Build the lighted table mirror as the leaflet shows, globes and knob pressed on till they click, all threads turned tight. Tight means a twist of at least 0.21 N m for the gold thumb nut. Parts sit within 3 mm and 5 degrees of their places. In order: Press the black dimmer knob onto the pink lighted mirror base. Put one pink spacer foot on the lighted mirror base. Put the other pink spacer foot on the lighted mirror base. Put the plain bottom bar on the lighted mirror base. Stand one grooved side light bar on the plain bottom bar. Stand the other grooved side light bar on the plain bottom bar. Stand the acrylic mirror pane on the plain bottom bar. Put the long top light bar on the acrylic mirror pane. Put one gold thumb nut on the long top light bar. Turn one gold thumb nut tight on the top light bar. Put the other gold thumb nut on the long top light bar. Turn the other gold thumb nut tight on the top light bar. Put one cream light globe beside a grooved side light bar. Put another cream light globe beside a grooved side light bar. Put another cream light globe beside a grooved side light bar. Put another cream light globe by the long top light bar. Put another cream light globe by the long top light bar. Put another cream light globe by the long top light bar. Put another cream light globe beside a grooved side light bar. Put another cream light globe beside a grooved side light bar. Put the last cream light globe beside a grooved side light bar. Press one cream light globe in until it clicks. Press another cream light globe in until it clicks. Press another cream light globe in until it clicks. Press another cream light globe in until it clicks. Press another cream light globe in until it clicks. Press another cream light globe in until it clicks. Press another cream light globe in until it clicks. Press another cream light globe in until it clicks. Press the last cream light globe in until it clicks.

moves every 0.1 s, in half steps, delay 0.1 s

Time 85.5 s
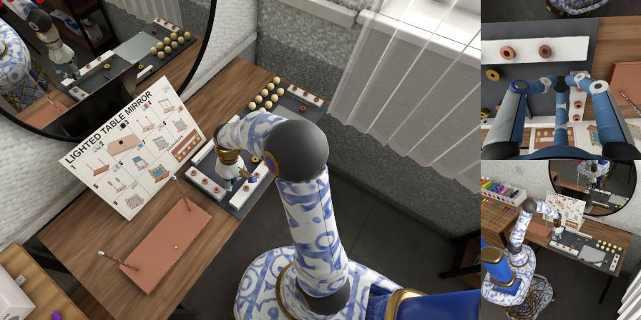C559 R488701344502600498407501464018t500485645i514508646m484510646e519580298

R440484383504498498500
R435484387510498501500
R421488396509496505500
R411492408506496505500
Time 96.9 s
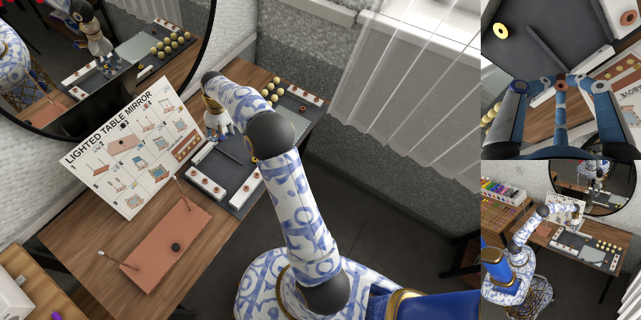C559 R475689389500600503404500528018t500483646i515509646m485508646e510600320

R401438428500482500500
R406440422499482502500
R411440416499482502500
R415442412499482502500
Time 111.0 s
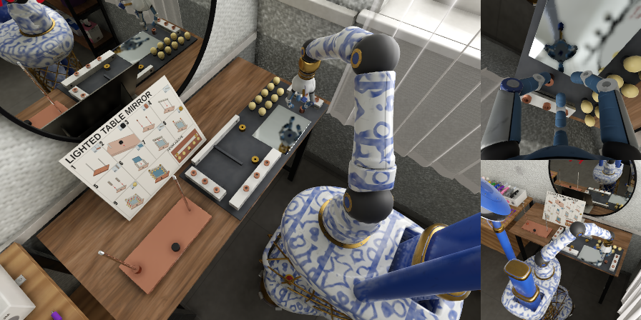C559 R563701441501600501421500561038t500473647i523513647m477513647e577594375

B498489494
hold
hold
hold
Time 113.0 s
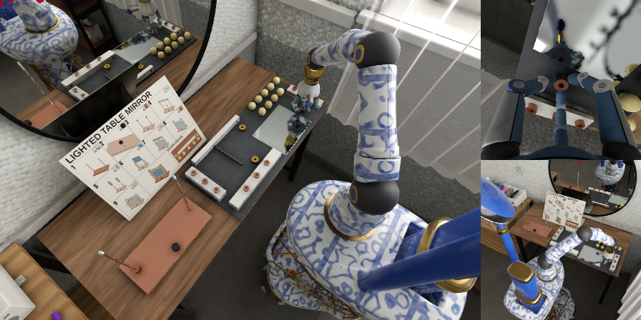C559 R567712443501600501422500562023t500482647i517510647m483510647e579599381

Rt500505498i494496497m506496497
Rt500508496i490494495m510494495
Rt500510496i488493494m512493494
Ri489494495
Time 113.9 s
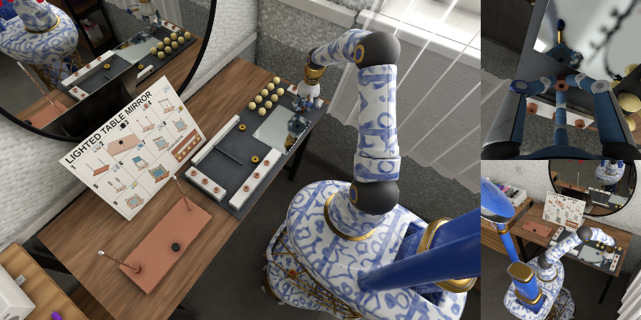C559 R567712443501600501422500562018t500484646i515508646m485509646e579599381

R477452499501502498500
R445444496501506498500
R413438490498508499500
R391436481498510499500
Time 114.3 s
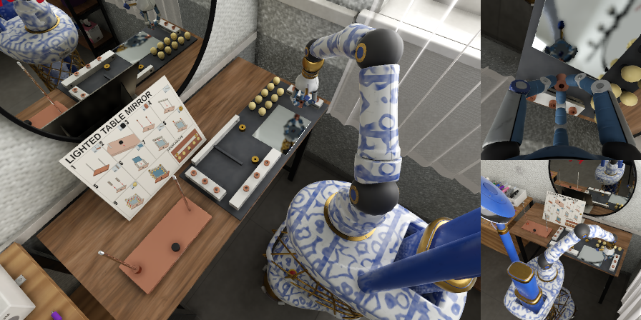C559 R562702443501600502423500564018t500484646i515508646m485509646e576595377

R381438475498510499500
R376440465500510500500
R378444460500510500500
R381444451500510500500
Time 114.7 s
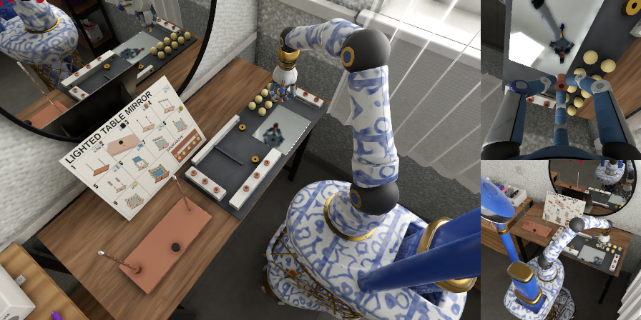C559 R537689438502600502428500569018t500484646i515508646m485509646e565591371

R383446445500510500500
R387446438500510500500
R389448432499510502500
R395448426499512502500
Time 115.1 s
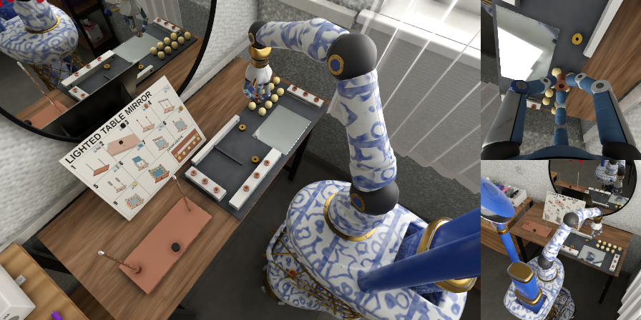C559 R510676425502600502434500575018t500484646i515508646m485509646e553588362

R398448419500512500500
R404448413500510500500i489496495m511492494
R408448408500510500500
R415448403500510500500
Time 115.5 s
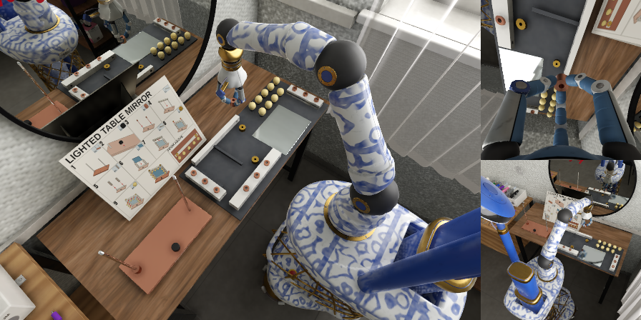C559 R489665408502600502440499580018t500484646i515509646m485509646e546587353

R420446397500510500500
R427448393499510502500
R432448390499510502500
R439450385500510500500
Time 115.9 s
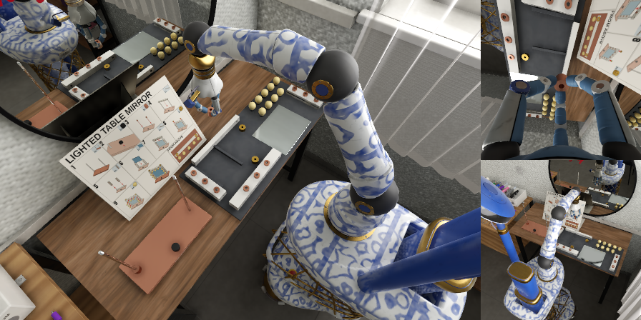C559 R474656389502600502446499584018t500484646i515509646m485508646e542586346

R446450383500510500500
R453450378500510503500i490494495m512494494
R460450376500510503500
R466454372499510502500
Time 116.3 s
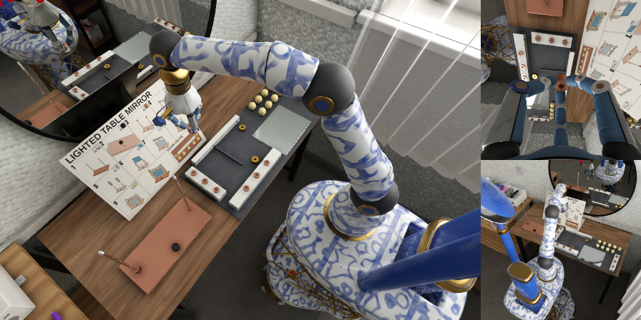C559 R461644361500600503453498588018t500484646i515509646m485508646e537584334

R474460373499510502500
R483470381499508502500
R489482397499508502500
R494502434e502496486
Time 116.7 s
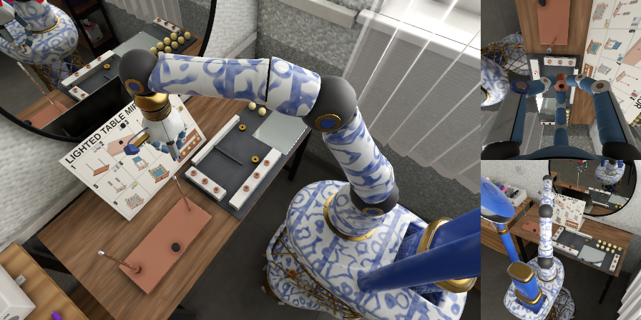C559 R456636335499600502459498591018t500484646i515509646m485509646e536584325

R499518467499502502500e504496498
R501518490
hold
hold
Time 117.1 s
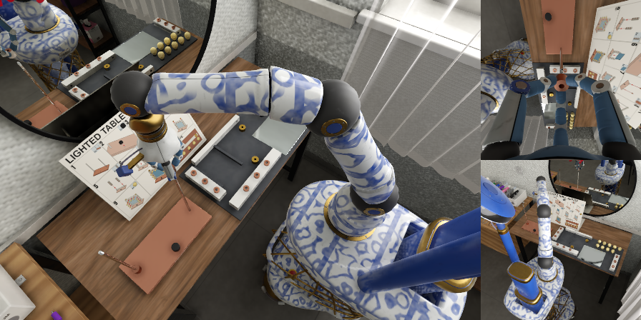C559 R456639329498600502461497592018t500484646i515509646m485509646e537583325

hold
hold
R499516502
R500530503498500499500
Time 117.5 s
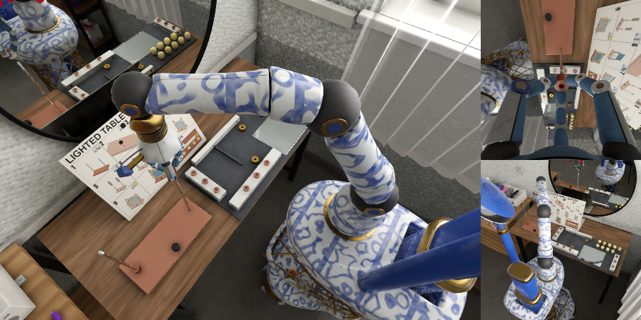C559 R456639329498600502461498592018t500484646i515509646m485509646e537583325

R500530503
R502520501
R501514498
R500512500
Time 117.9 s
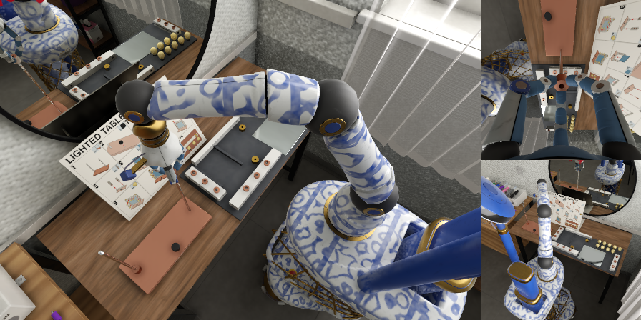C559 R455645329499600501461499592018t500484646i515509646m485509646e536583325

R500508500
hold
hold
hold
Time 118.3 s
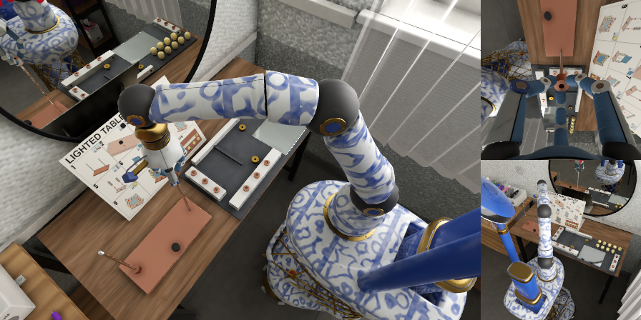C559 R455646329499600501461498592018t500484646i515509646m485509646e536583325

R500504503493500499500
R499508504489500498500
R499512504491500498500
R500512503496500499500
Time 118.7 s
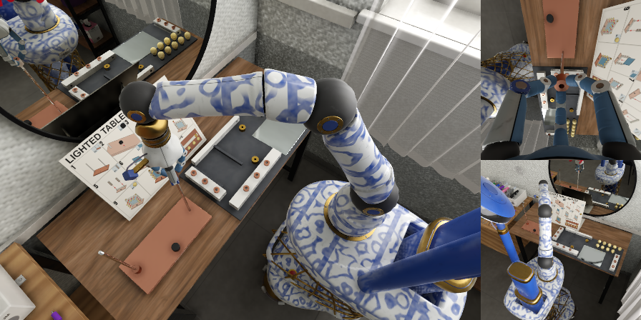C559 R455648329500600496461503592018t500484646i515509646m485509646e536584327

R502510501500500500500
R500510500503500500500
hold
hold
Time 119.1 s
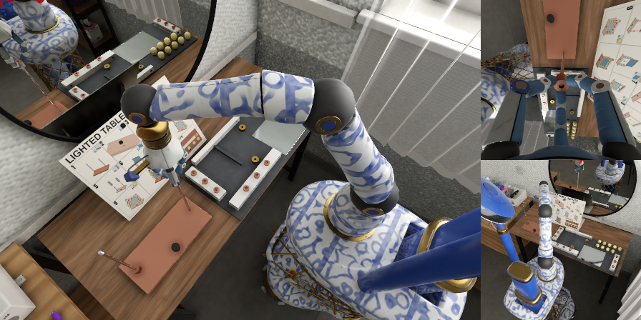C559 R455650329500600496460503592018t500484646i515509646m485509646e535584327

hold
R500506500507500504500
R500512497516500506500
R501516496526500510500
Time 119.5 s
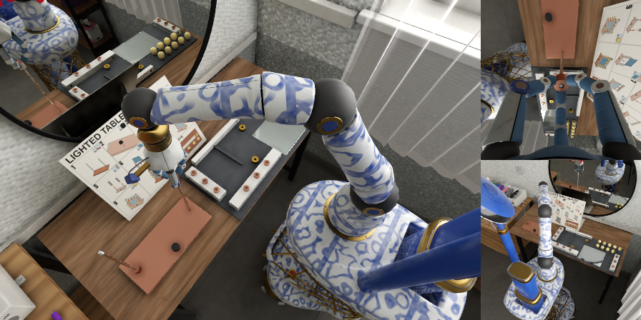C559 R455651329499600500460500592018t500484646i515508646m485509646e536584326

R502520494533500513500
R504524493541498517500
R502526494542500519500
R502526494542500519500
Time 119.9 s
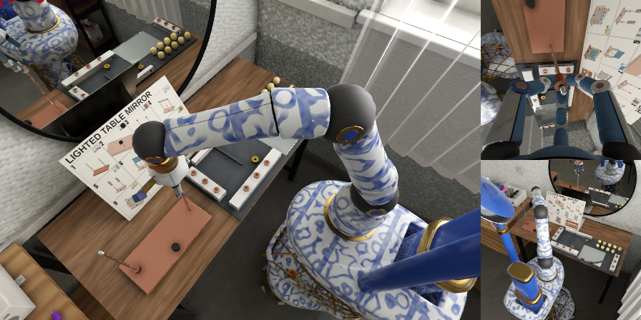C559 R455656328487595528462470587018t500484645i515508646m485509646e541580318

R502528494538500517500
R503540497526498513500
R501558498516500506500t499506498i488495495m511490494
R502576501
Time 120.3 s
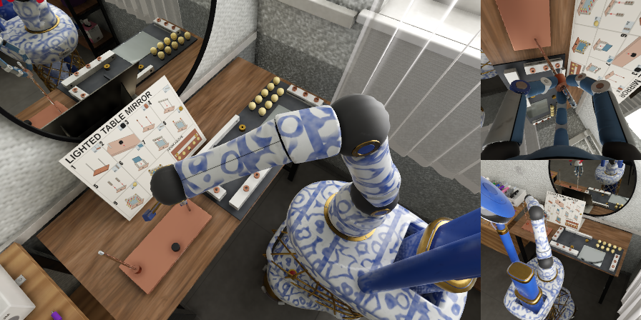C559 R455662328479587544465451580018t500486645i515509646m485511647e543579313

R502586501i488495494m513489492
R502590501
R502592501
R503592500t499505498m513491492
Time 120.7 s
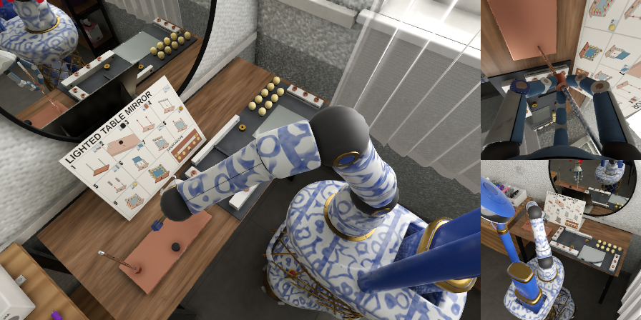C559 R455679328479586546466449579018t500485645i515509646m484510647e537583310

R503592500
R503592500
R503586500
R503570500e467532492
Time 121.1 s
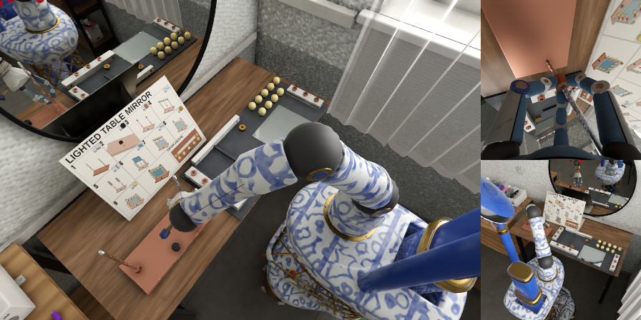C559 R455698327479586546466450579018t500486645i515510646m484510647e528590307

R503554500
R502540501
R500528500t500503499i491496496m510492495
R500516500t500501500i497499499m503497499
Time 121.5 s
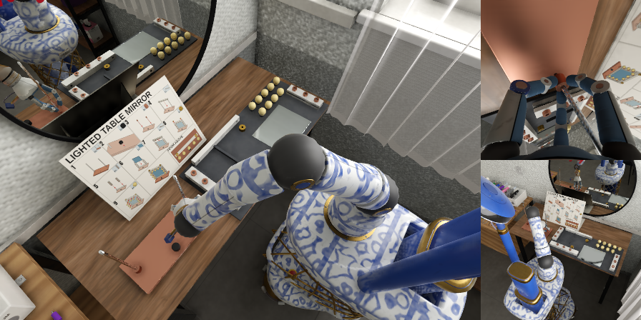C559 R455709327479586546465450579018t500486645i515510646m484511647e522595306

Rt500499500i501500500m499500500
Ri501501500m499501500
Rt500498500i502501500m499501499
Rt500497500i502501500m499501499
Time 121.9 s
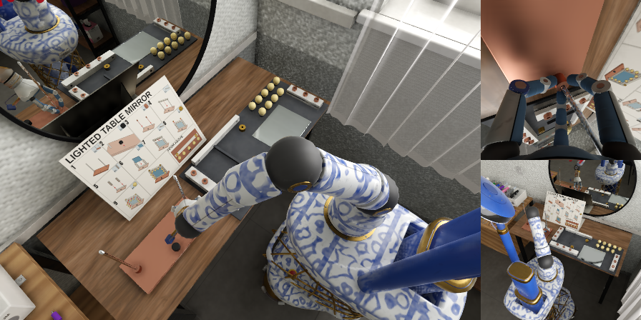C559 R455710327479586546465450579022t500484645i516511647m482512647e522597305

Rt500493500i505502499m496502499
Rt500491501i506503500m495502500
Ri505502500
Rt500495501
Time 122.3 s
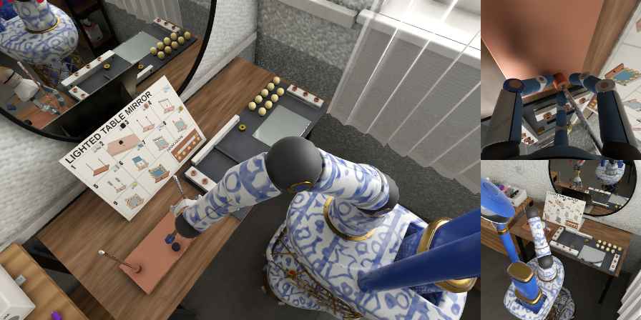C559 R455710327479586546466450579035t500476646i522513646m478514647e522597305

hold
Rt500498501m499500500
R500498500t500498501
Rt500497501
R500498500t500497501
R500498500
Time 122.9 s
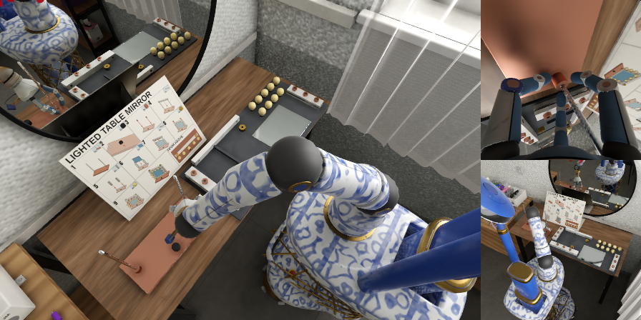C559 R455710327479586546466450579037t500474646i523513646m477514647e522596305

R500496500t500498501
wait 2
Rt500501500
hold
Ri501501500m499500500
R501496498
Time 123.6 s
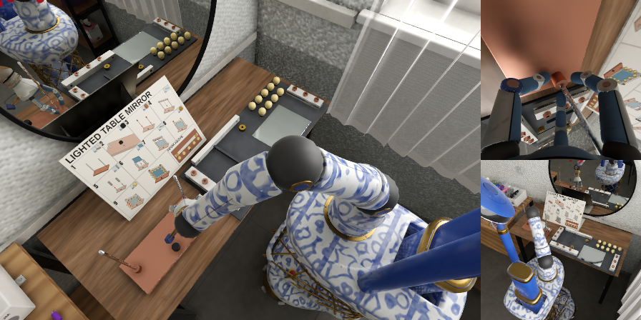C559 R455709327479586546466450579038t500473647i523513646m477514647e522596306

R504492495t500499500
R509484481i501500500
R515478468t500498500i502501500m498501500
R522472466498498499500t500495500i505502500m496502500
